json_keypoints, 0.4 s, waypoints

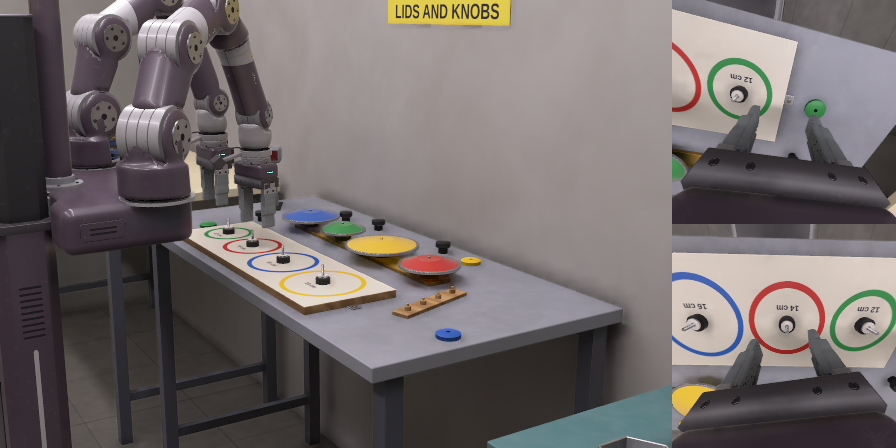R 366 51 75, 0 0 -100, -18 98 0, 65. L 362 265 85, 0 0 -100, -1 100 0, 65. Base. Camera -447 -1621 512, 50 83 -24, 86 -52 -1
{"right": {"points": [365.7, 51.2, 195.3, 374.0, 9.4, 75.4, 358.4, 93.1, 75.3]}, "left": {"points": [361.5, 264.2, 204.9, 361.4, 307.2, 85.0, 362.1, 222.0, 84.7]}, "base": [0.0, 0.0, 0.000]}

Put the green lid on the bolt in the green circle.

{"right": {"points": [399.6, 23.4, 204.8, 418.2, -15.6, 85.0, 383.2, 62.0, 84.6]}, "left": {"points": [396.0, 245.1, 204.8, 408.0, 285.8, 84.8, 385.4, 203.7, 84.9]}}
